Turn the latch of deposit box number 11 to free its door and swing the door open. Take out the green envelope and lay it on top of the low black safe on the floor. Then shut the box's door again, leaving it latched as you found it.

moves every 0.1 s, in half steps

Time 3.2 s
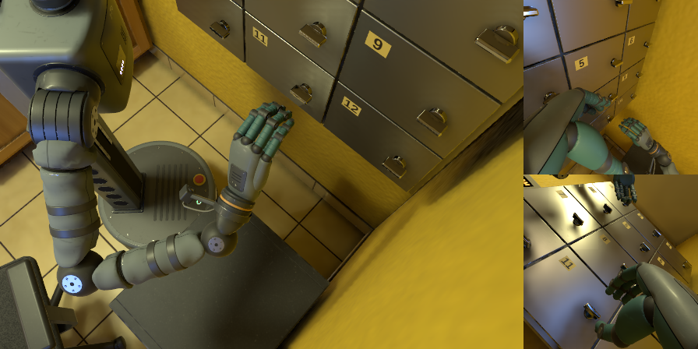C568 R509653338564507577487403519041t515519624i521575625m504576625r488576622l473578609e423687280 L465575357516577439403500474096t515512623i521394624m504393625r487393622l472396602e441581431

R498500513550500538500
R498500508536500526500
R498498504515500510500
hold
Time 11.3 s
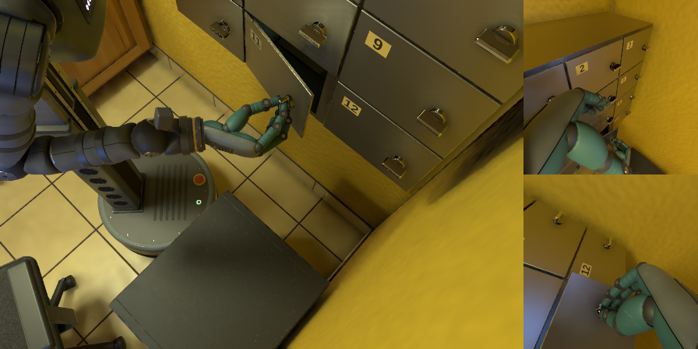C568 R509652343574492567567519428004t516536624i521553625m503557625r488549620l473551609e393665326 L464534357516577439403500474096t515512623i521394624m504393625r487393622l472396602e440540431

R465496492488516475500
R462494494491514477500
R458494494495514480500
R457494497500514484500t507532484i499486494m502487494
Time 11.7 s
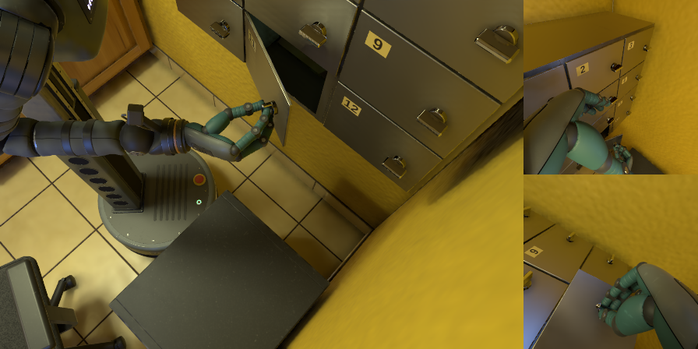C568 R502652341580484557559504419003t517536624i520553625m503556625r488548620l473551609e384660334 L465534357516577439403499474096t515512623i521394624m504393625r487393622l472396602e440540431

R461494500503512489500
R466494501506510490500e477482520
R471494503505508493500e482484513
R481492504504504495500t505533484i501486494r500502502e490492503
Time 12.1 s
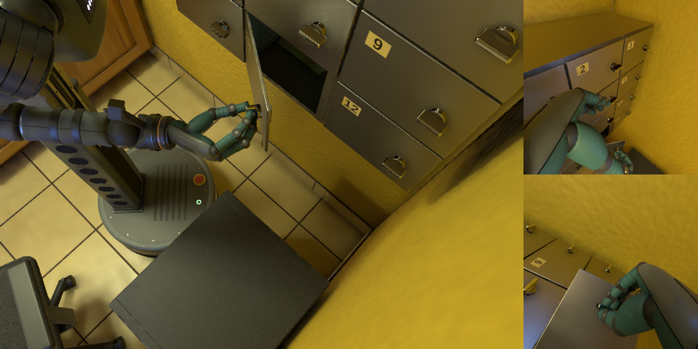C568 R496652340584480550551504414004t517535624i519553625m505556625r487548620l473551609e378655341 L465534357516577439403500474096t515512623i521394624m504393625r487393622l472396602e440540431

Re500500496
hold
R498492504
R498494504500498496500t503525490i499490496m500490495r500501501
Rt501509498i500497499m500496499r500501500
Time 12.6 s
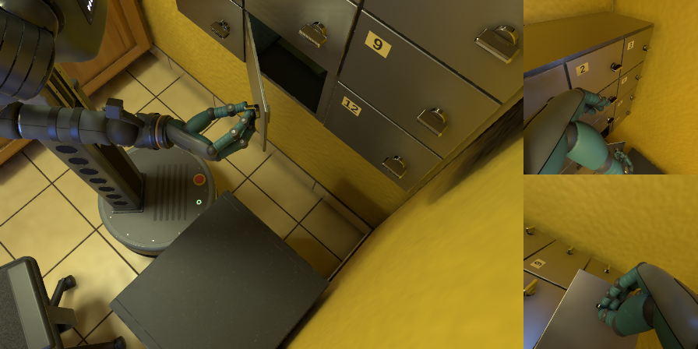C568 R495652340585479549551504414004t517535625i521553625m505556625r487548621l473551609e378654342 L465534357516577439403500474096t515512623i521394624m504393625r487393622l472396602e440540431

Rt500499500i500501500m500501500r500501500l500501500
Ri500501500m500502500r500502500l500502500
Rt500498499i500501500m500502500r500502500l500503500
Rt500498500i500501500m500502500r500503500l500503500
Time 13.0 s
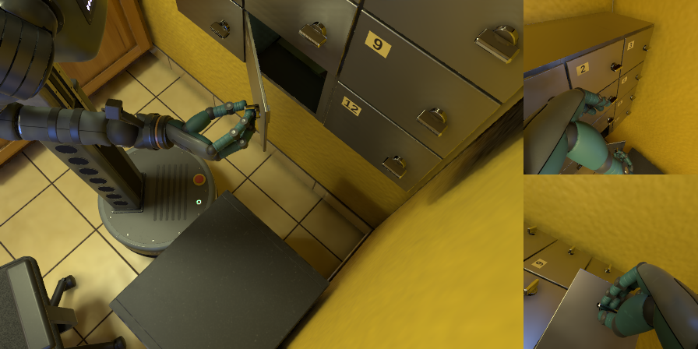C568 R495652340584479550551503414009t517533625i521556626m505558625r487550621l473553609e378654341 L465534357516577439403500474096t515512623i521394624m504393625r487393622l472396602e440540431

Rt500495500i500506499m500505500r500503499l500506500
Rt499492500i500513500m500509500r500520501l500514500
Rt499494500i499512500m499512500r501519500l500512500
Rt499497500i500505500m499507500r502516500l500509500
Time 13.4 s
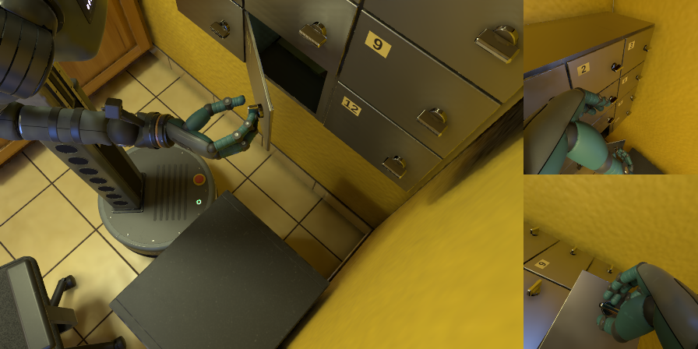C568 R495651341584477550552503414026t516526625i521568625m505568625r487566621l473566609e378655341 L465534357516577439403500474096t515512623i521394624m504393625r487393622l472396602e440540431

Rt499500500m499500500r501504500
Rr500499501
Ri500499500r500497501
R488502500
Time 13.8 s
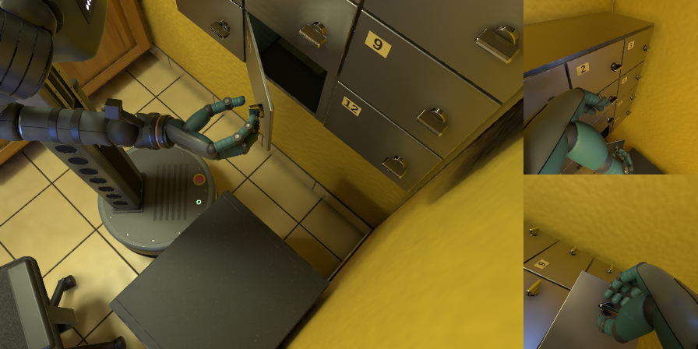C568 R495651340584478550552503414026t515526625i521568625m504568625r488569622l473569609e378655341 L465534357516577439403500474096t515512623i521394624m504393625r487393622l472396602e440540431

R479502496
R481502479497498495500e489492458
R487500461491496489500
R499500450487496485500
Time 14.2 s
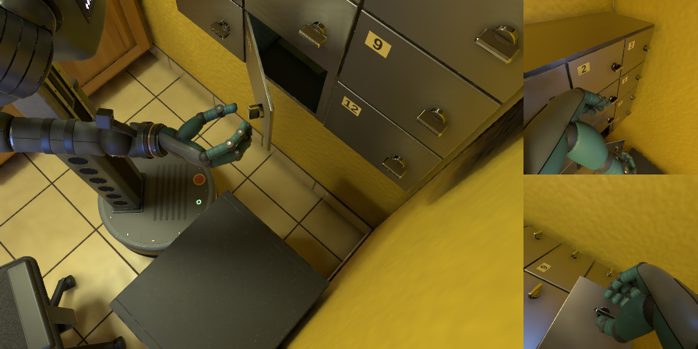C568 R492652336582476552553498415026t515526625i521567625m504568625r488568622l473569609e376653333 L465534357516577439403500474096t515512623i521394624m504393625r487393622l472396602e440540431

R510498446486496483500
R523496448482494480500
R535492452481492479500
R547488461479490480500
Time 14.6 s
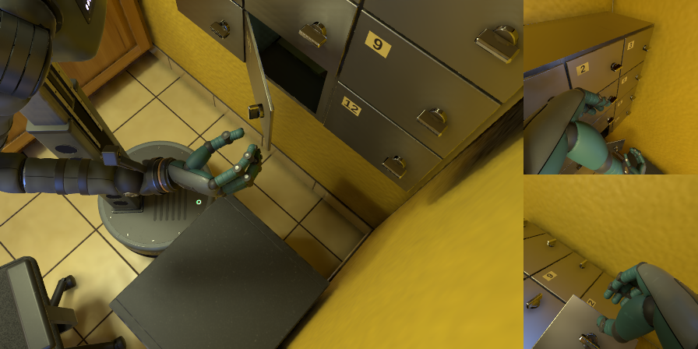C568 R496651325575472559555479419026t515526625i521567625m504568625r488568622l473569609e384657316 L465534357516577439403500474096t515512623i521394624m504393625r487393622l472396602e440540431

R557484471479490480500
R564480486476488479500
R564478500475486480500
R563474512476484482500
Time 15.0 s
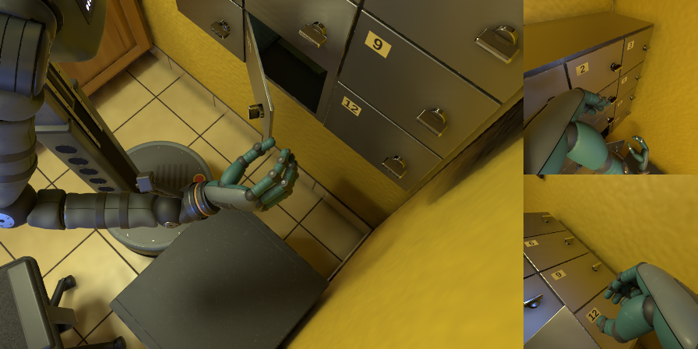C568 R510647321565472571558457431026t515526625i521567625m504568625r488568622l473569609e403661303 L465534357516577439403500474096t515512623i521394624m504393625r487393622l472396602e440540431

R554472522476484482500
R543472531475482484500e570498473
R528474537473482485500e559492475
R506476543475480484500
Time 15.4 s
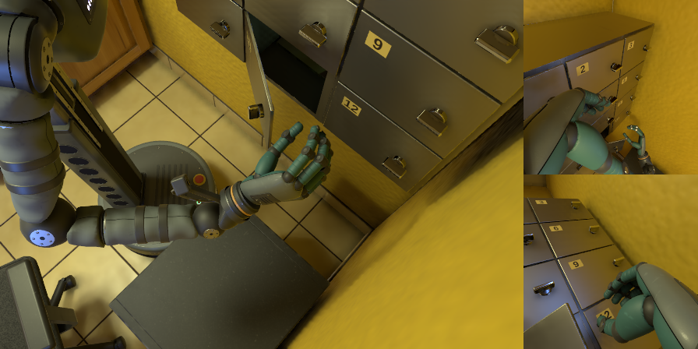C568 R520641327551480584559437449026t515526625i521567625m504568625r488568622l473569609e419660295 L465534357516577439403500474096t515512623i521394624m504393625r487393622l472396602e440540431

R483480542475480484500
R456482528473478485500
R435484512474478487500
R426486508474478487500
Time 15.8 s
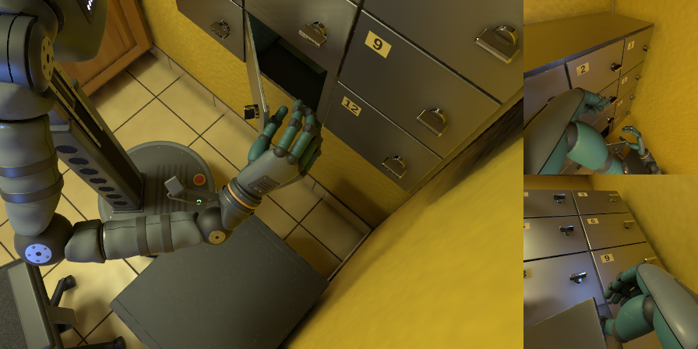C568 R511638333535493594558423473026t515526624i521567625m504568625r488568622l473569609e419653287 L465534357516577439403500474096t515512623i521394624m504393625r487393622l472396602e440540431

R423488514472478488500
R424490525471478489500
R429492534471480489500
R435494544472482491500
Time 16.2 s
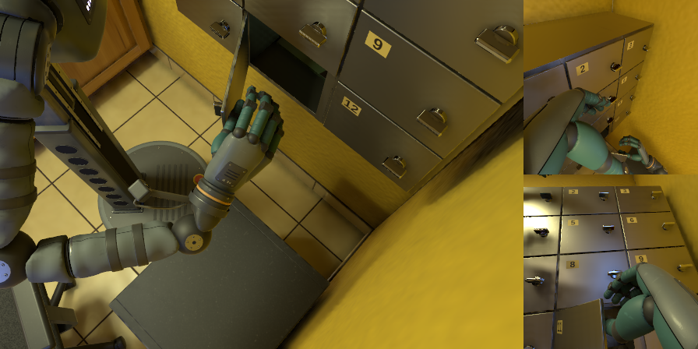C568 R495637338519512597553415499026t515526624i521567625m504568625r488568622l473569609e413642278 L465534357516577439403500474096t515512623i521394624m504393625r487393622l472396602e440540431

R442498552472482491500
R453502555472484491500
R465504552469488490500e504474486
R474510547469492490500e510474485
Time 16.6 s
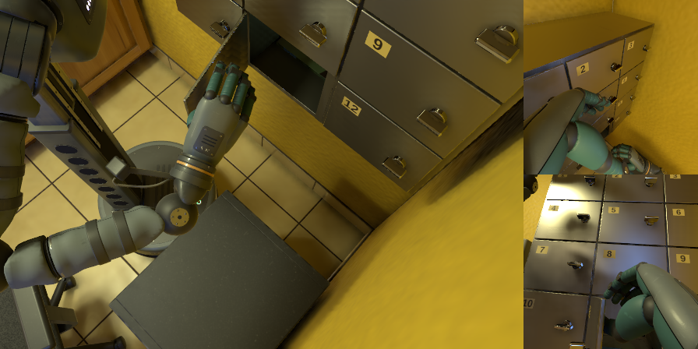C568 R484638349510533594546415525026t515526624i521567625m504568625r488568622l473569609e411634274 L465534357516577439403500474096t515512623i521394624m504393625r487393622l472396602e440540431

R482516545470494492500e518470483
R491526540468496493500e525472483
R502532531468500493500
R514538517468504493500
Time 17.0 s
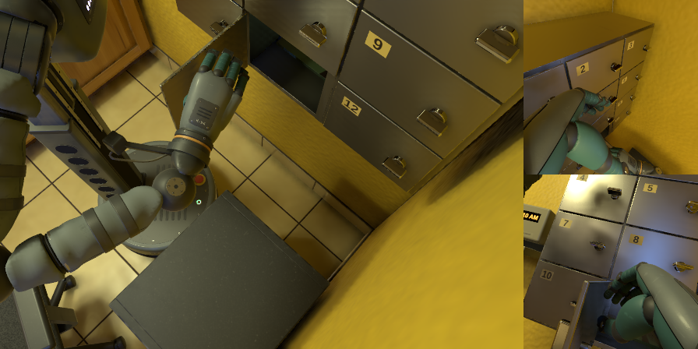C568 R483645357510553584541421546026t515526624i521567625m504568625r488568622l473569609e417628271 L465534357516577439403500474096t515512623i521394624m504393625r487393622l472396602e440540431

R526540506465508492500
R538542494465510492500
R543540487468512493500
R547538477469516495500
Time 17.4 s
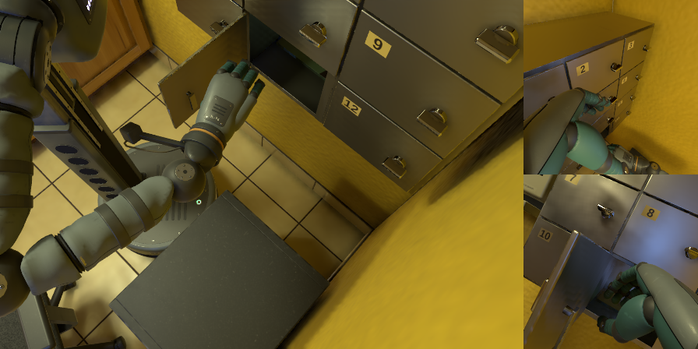C568 R491655355518572567540432561026t515526624i521567625m504568625r488568622l473569609e425622268 L465534357516577439403500474096t515512623i521394624m504393625r487393622l472396602e440540431

R545534474471516494500
R540528470473516493500
R534524471475514493500
R520514482484508496500
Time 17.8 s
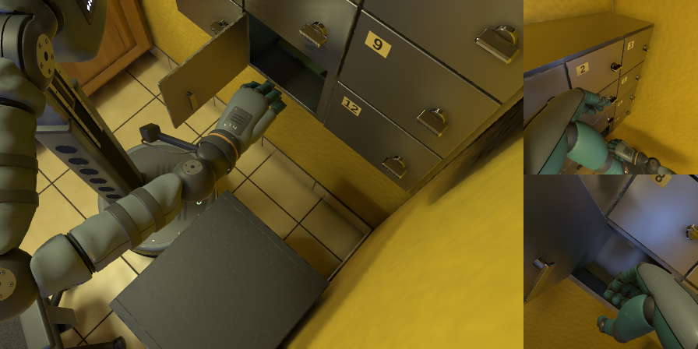C568 R501662348529583548545444569026t515526624i521567625m504568625r488568622l473569609e430617267 L465534357516577439403500474096t515512623i521394624m504393625r487393622l472396602e440540431

hold
hold
hold
hold
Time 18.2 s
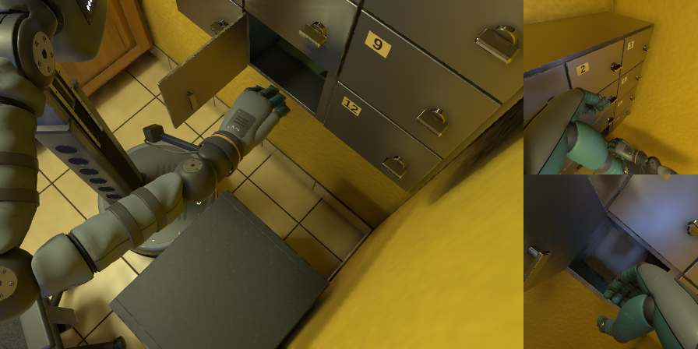C568 R502662347530584546546445570026t515526624i521567625m504568625r488568622l473569609e430616267 L465534357516577439403500474096t515512623i521394624m504393625r487393622l472396602e440540431

R502500508t500497500i500503500m500503500r500503500l500503500
R510504517t500491500i500509500m500508500r500508500l500509500
R522508531500498500500t500486500i500513500m500513500r500511500l500513500
R532512544500496500500t500484500i500516500m500516500r500513500l500516500
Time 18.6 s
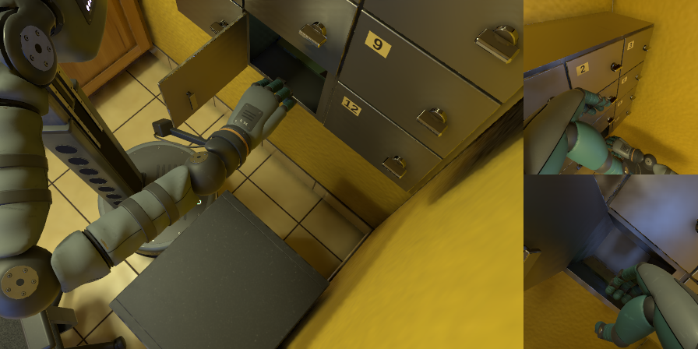C568 R506664351529584546545445571048t515515625i521578625m504578625r488578622l473581610e433620269 L465534357516577439403500474096t515512623i521394624m504393625r487393622l472396602e440540431

R539514551500496500500t500483500i500517500m500517500r500515500l500516498
R543516554500496500500t500483500i500515500m500517500r500517500l500514496
R542516552499496498500t500483499i500517500m500517500r500518500l500510496
R539514551t500486498i500513499m500514500r500516499l500508496
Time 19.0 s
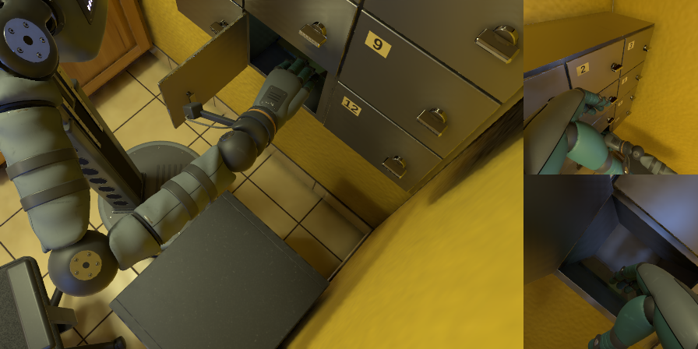C568 R515668363528584547543446572093t515493624i521601625m504601626r488600622l472599605e446630275 L465534357516577439403500474096t515512623i521394624m504393625r487393622l472396602e440540431

R537512548500498500500l499507496
R534510543
R524516530r500501500
R512520516
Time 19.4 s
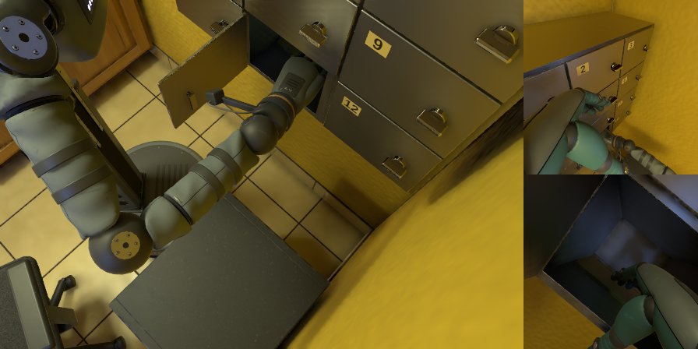C568 R522672370527584547542446573096t515488623i521605624m504606626r488607621l472604602e455636282 L465534357516577439403500474096t515512623i521394624m504393625r487393622l472396602e440540431

R502520508
R498516504
hold
hold
